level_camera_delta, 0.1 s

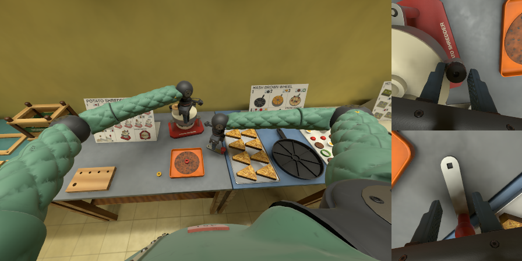R 125 680 487, 0 100 0, 52 0 86, 45. L -57 566 604, 0 100 0, -29 0 -96, 34. Base. Head -14 47. Camera 739, 0 74 67, 100 0 0

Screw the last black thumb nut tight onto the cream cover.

R500500500 L501501500500465501466 B500500500
